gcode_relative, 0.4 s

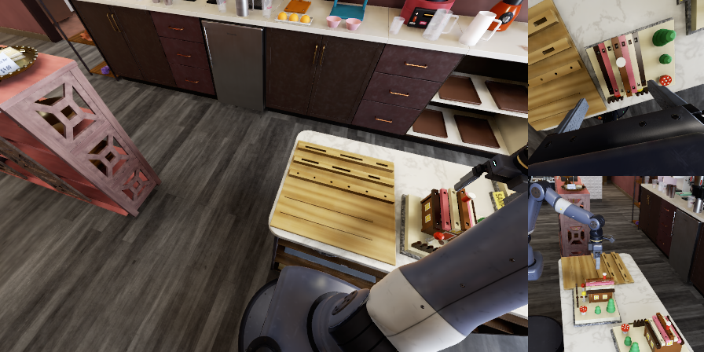R 501 -278 248, 0 0 -100, -1 -100 0, 110. Base. Camera 8 179 752, 53 21 -82, 37 -93 0

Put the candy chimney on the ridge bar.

M2
